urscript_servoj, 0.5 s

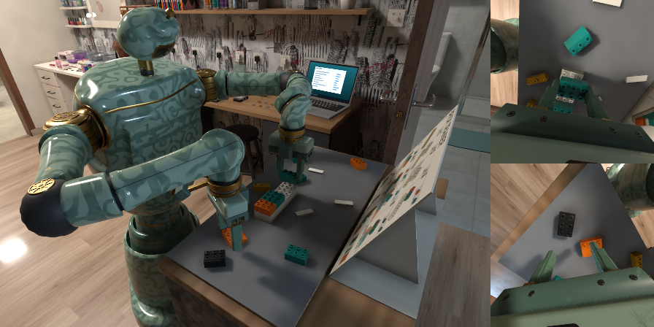R joints 105 37 -84 101 -129 119 142, 525 -161 74, 0 0 -100, -88 47 0, 66. L joints 106 29 -84 97 133 -119 22, 526 113 78, -1 0 -100, 100 6 -1, 46. Torso joints 209. Base. Camera 856 -522 544, -52 68 -51, 81 59 -5
servoj([1.8264, 0.6446, -1.4624, 1.7694, -2.2495, 2.0765, 2.4817]) # right
rq_move(103) # right
servoj([1.8442, 0.5056, -1.4742, 1.6954, 2.3171, -2.0732, 0.3884]) # left
rq_move(147) # left
set_torso([0.209])
set_base([0.000, 0.000, 0.0000])

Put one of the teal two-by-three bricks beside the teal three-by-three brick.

servoj([1.8251, 0.6459, -1.4619, 1.7698, -2.2493, 2.0753, 2.4811]) # right
servoj([1.8083, 0.4009, -1.4689, 1.6557, 2.2615, -2.0535, 0.3735]) # left
rq_move(170) # left
set_base([0.000, 0.000, 0.0003])
